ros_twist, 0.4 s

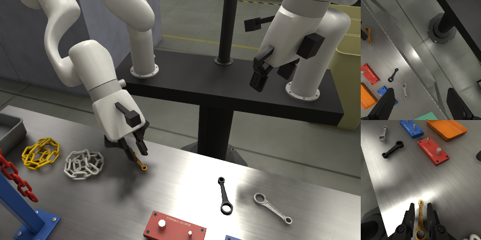R 580 -146 58, 37 51 -78, 81 -58 0, 23. L 443 146 229, 1 -13 -99, -77 63 -9, 89. Camera 939 72 545, -70 -19 -69, -25 97 -2

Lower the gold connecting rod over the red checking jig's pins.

right_twist: {linear: {x: -0.002, y: -0.002, z: -0.054}, angular: {x: 0.00, y: 0.01, z: -0.02}}
right_gripper: {position: 0.023}
left_twist: {linear: {x: 0.000, y: 0.000, z: 0.000}, angular: {x: 0.00, y: 0.00, z: 0.00}}
left_gripper: {position: 0.089}
